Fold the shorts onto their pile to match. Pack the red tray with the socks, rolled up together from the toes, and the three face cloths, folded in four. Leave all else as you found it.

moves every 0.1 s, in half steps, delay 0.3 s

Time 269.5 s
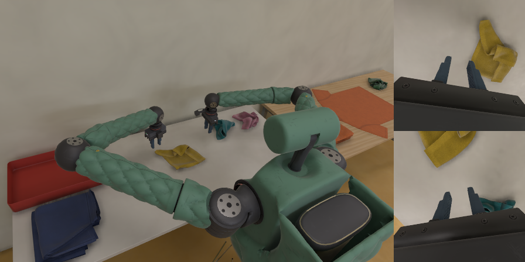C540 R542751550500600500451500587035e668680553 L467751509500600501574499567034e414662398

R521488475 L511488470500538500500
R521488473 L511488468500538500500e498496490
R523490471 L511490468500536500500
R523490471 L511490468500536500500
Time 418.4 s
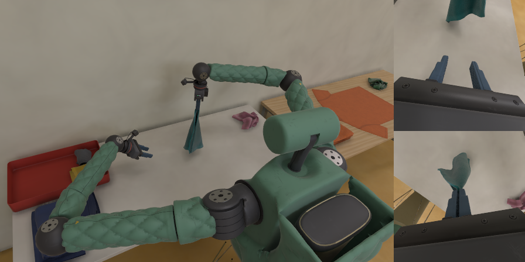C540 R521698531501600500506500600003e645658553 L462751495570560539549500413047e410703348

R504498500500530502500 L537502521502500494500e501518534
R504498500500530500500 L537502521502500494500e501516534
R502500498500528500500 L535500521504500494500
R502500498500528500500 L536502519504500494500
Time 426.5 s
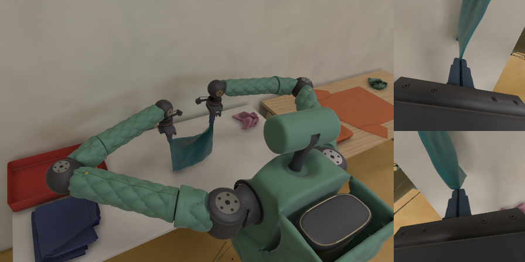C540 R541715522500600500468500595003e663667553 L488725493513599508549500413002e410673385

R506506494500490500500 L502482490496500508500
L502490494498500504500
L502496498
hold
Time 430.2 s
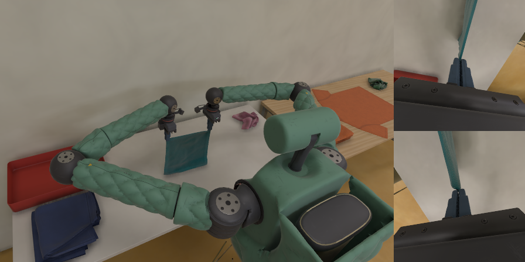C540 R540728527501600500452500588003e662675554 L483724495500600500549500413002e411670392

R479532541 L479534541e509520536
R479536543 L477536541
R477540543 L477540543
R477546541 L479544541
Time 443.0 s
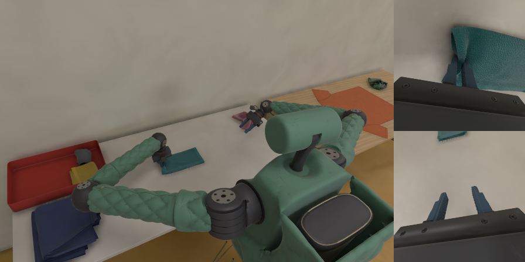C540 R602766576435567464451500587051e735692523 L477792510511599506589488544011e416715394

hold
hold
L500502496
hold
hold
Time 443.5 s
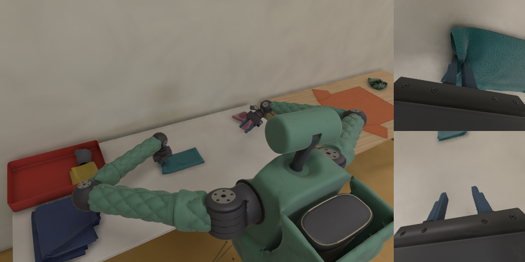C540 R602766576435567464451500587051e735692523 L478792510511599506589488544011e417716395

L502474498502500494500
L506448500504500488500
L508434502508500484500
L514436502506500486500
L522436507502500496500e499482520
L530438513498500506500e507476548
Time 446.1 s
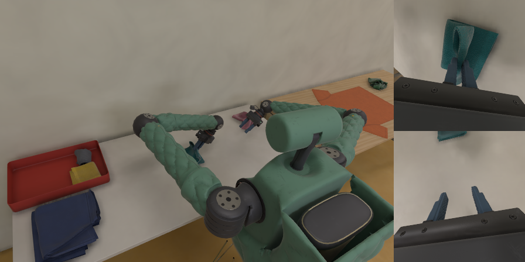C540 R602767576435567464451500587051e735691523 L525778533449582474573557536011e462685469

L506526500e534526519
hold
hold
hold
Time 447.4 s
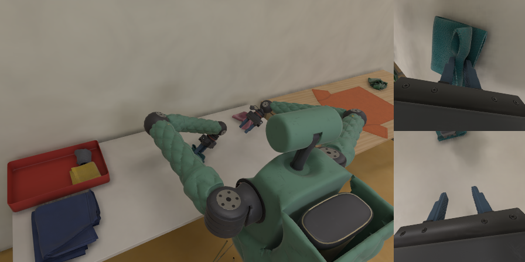C540 R602767576435567464451500587051e735692523 L527787534442577471568564534021e472687476

L522498509
L528498513
L530496513
L528496511
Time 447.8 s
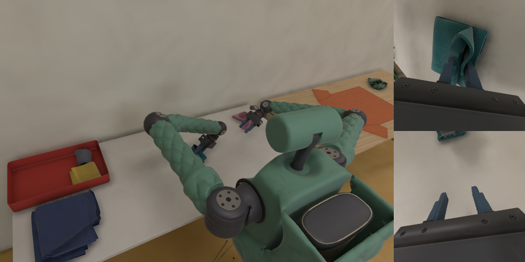C540 R602766576435567464451500587051e735692523 L527787535442576471568564534024e473687477

L528496513
L528498513
L528496511502500498507e534512517
L518490504506500488500e504502502
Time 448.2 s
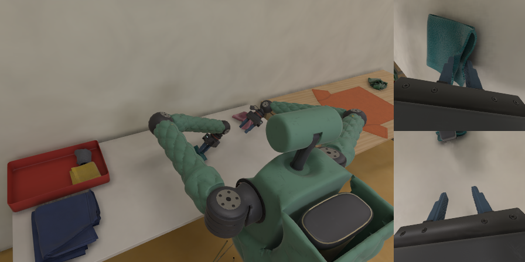C540 R602767576435567464451500587051e735692523 L533787537442576471568564534024e478689479

L506482500511500480515
L496476498513500474500
L496478496513500474508
L498478496513500474500
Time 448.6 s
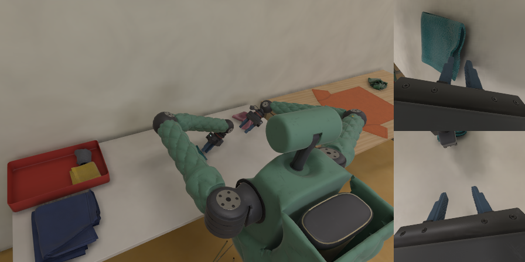C540 R602767576435567464451500587051e735692523 L539787540445579472570562535031e481689481

L500478496515500474507
L500478498515500474500
L500480498513500474500e461508471
L498486496506500484500
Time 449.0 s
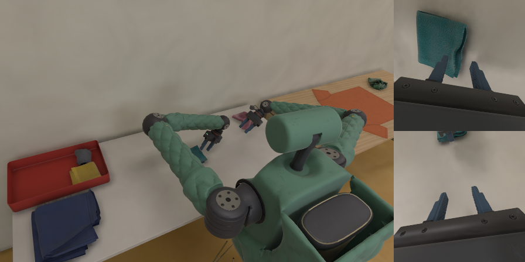C540 R602766576435567464451500587051e735692523 L539782540460589480580545540047e470688475

hold
hold
hold
L484514492504500494506
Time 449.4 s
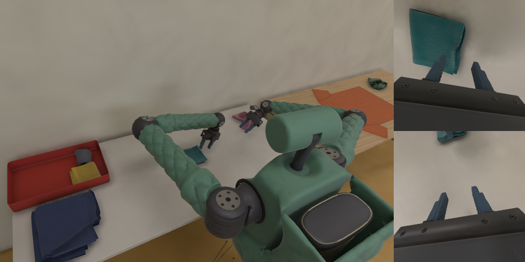C540 R602766576435567464451500587051e735692523 L539779540475596488586528543054e460687468

L468530485506500488512
L460538481506498486500
L462536481506498486500
L478528487
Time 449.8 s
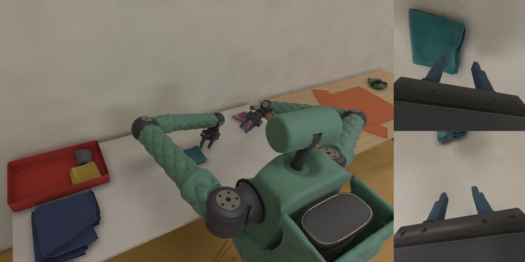C540 R602767576435567464451500587051e735692523 L538780540476596488586526543054e459688467

L492520494502500496500
L502514500
L500514500
L500514498
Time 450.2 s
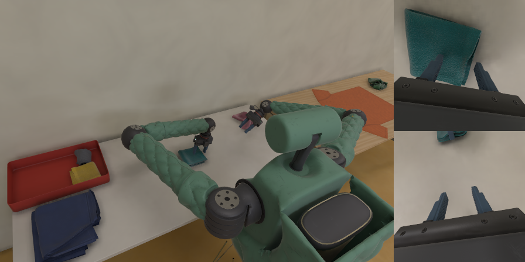C540 R601766576435567464451500587051e735692523 L531788537485599492588517545066e450694459

L498514496500500500492e514512510
L494508494500500502500
L492504494500500504485
L490502492498500506500
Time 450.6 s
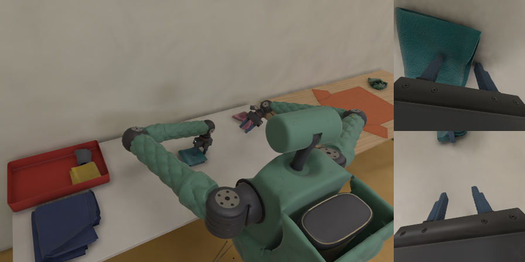C540 R602767576435567464451500587051e735692523 L531791537485599492588517544066e451697459

L490502494496500506490
L490502494496500506490
L490502494498500506495
L490502492498500508500
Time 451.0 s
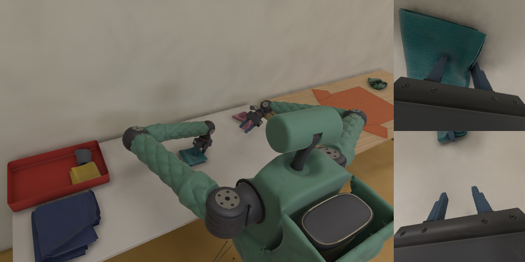C540 R602767576435567464451500587051e735692523 L530792536483598492588519544051e451696460

L490502492496500508494
L492502494496500508500
L492502494496500508495
L492502494496500510500
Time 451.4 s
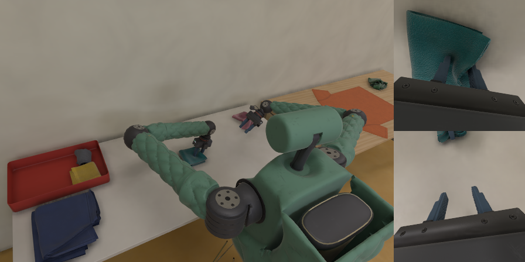C540 R602767576435567464451500587051e735692523 L529792536478597489587525544037e453695461

L492502494496500510500
hold
L494504494
hold
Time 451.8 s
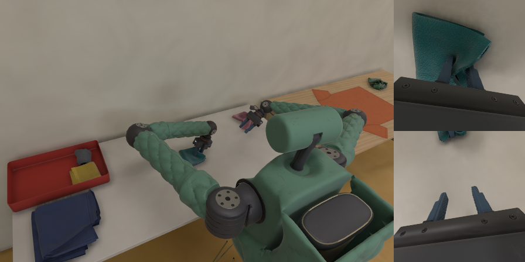C540 R602767576435567464451500587051e735692523 L527792535472595486585532542028e455694463

hold
L492504492496500508493
L488502492492500514490
L488502490490500518500e537496531
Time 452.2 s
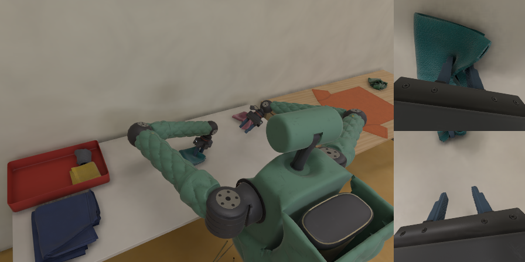C540 R602767576435567464451500587051e735692523 L527792535470594485584534542028e456693464

L488502492492500518490
L492502494494500516490
L494500494494500512493
L496500494496500506494
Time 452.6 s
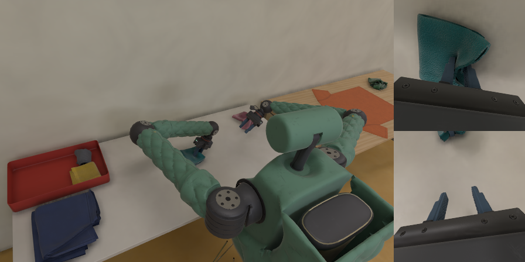C540 R602767576435567464451500587051e735692523 L526792534463591481581541541019e459692467

L496502496500500502494
L498502496500500500495
L498502496500500500495
hold
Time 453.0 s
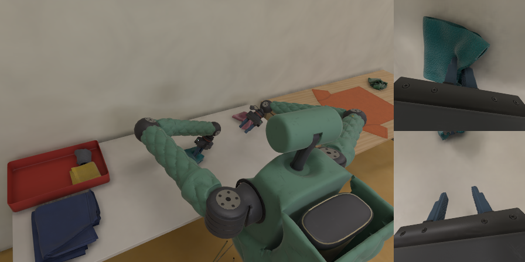C540 R602767576435567464451500587051e735692523 L525791534456587478578550539011e463691469

hold
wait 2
L496484494
L492466492
L490456492
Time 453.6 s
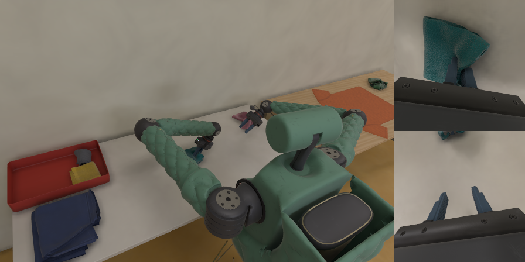C540 R602767576435567464451500587051e735692523 L525791534455587478577550539010e463691470

L490456492
L494468494
hold
hold
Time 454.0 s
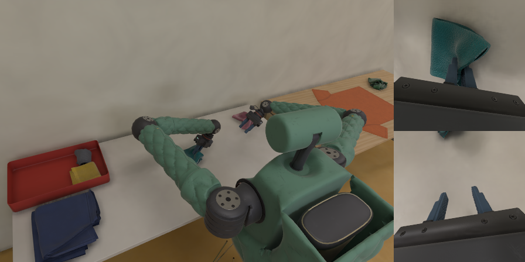C540 R602767576435567464451500587051e735692523 L524785533456587478578549539009e460688468

hold
hold
L498490496e508498506
L488462492e496480498
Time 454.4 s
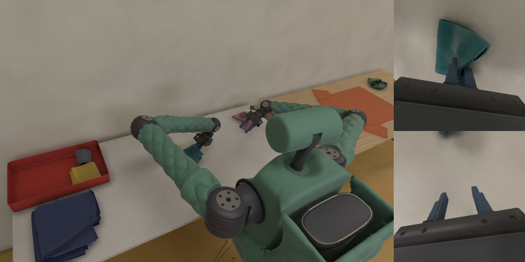C540 R602767576435567464451500587051e735692523 L523783533456587478578550539009e459686467

L478432489e484462490
L472414487500498498500e475458479
L468416485500498498500e475458477
L464422483
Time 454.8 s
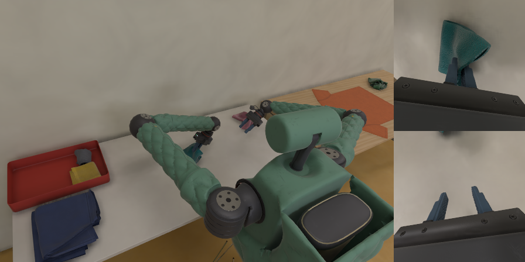C540 R602767576435567464451500587051e735692523 L522778532455587478578550539009e458684467

L462434481500500498500
L460438483
L456448481500498498500
L455458479
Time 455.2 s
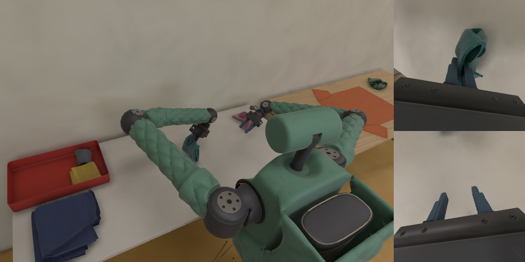C540 R602767576435567464451500587051e735692523 L515762529457588478578548539009e451673461

L449462477e475478469
L445466475
L439466474
L433468472
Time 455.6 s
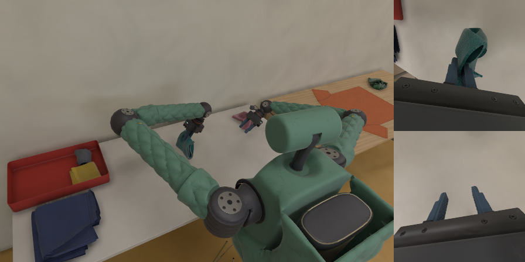C540 R602767576435567464451500587051e735692523 L506752526458588478579547540009e444668452

L429470470
L423472466e465488449
L421472466500498500500e467484447
L417472466
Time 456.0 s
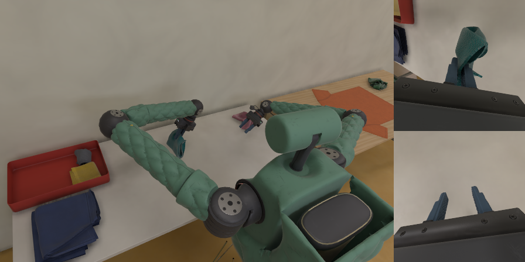C540 R602766576435567464451500587051e735692523 L493746521458588478579547540009e436663442

L419476466
L415476464
L411478462e471494441
L411480462e473494441
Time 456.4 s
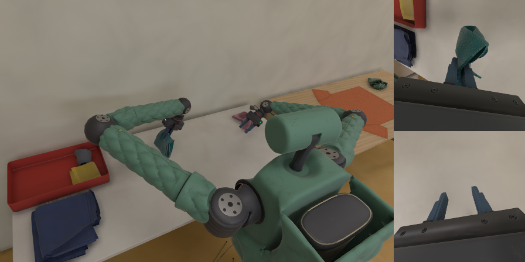C540 R602767576435567464451500587051e735692523 L478741515459588478578547541009e427659429

L409482462e475496441
L411484464
L413484464
L413488462500498502500
